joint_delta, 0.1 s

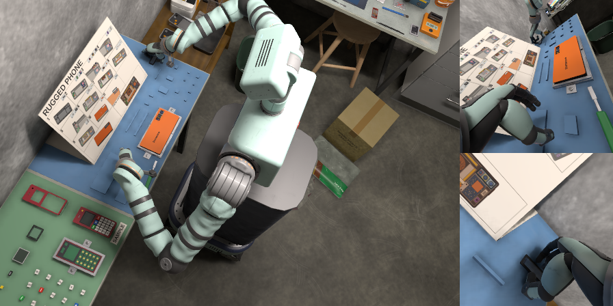R joints 46 59 -71 98 41 -56 87, 503 -260 804, 0 0 -100, 100 1 0, 12, tips 14 22 90, 14 57 91, 5 36 62. L joints 9 45 -20 122 -151 79 147, 375 197 863, 0 0 -100, -65 76 0, 45, tips 12 -11 104, 18 -68 106, 4 -69 106. Torso joints 295. Base. Camera 80 625 2297, -1 -40 -92, -91 -38 17

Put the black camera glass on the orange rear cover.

R499500500499499501500498t500502500i500498500m500500500 L500500500500500500500499t500500500i500500499m500500500 B500500500
